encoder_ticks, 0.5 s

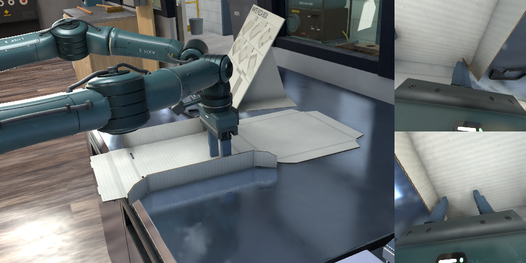R joints 89 -4 -99 36 -84 84 -137, 601 -16 915, 0 0 -100, 7 100 0, 60. L joints 96 10 -113 46 -81 72 -149, 654 138 923, 19 8 -98, 7 99 10, 0. Torso joints 381. Camera 241 -775 1339, 35 85 -39, 91 -40 -7
3063,2007,926,2456,1097,3007,493,60,3138,2163,761,2573,1129,2866,355,0,381

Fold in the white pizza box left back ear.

3050,2000,923,2441,1094,2998,485,60,3146,2168,766,2587,1172,2929,353,0,381
